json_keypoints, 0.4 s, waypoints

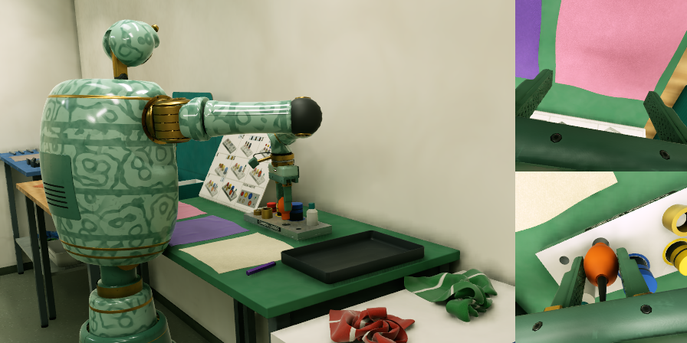R 412 -260 933, 0 0 -100, 39 92 0, 38. L 351 232 1015, 2 0 -100, 22 97 0, 110. Base. Camera -801 -1448 1336, 67 72 -17, 72 -69 -5
{"right": {"points": [412.0, -260.4, 1052.8, 400.8, -286.8, 932.8, 423.1, -233.7, 932.9]}, "left": {"points": [349.1, 232.8, 1135.2, 365.5, 295.8, 1015.3, 336.4, 169.1, 1015.2]}, "base": [0.0, 0.0, 0.000]}

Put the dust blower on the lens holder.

{"right": {"points": [412.1, -260.1, 1044.5, 401.7, -284.3, 924.5, 422.2, -235.6, 924.5]}, "left": {"points": [349.1, 232.9, 1135.1, 365.4, 295.9, 1015.2, 336.4, 169.2, 1015.1]}, "base": [0.2, 0.1, 0.000]}
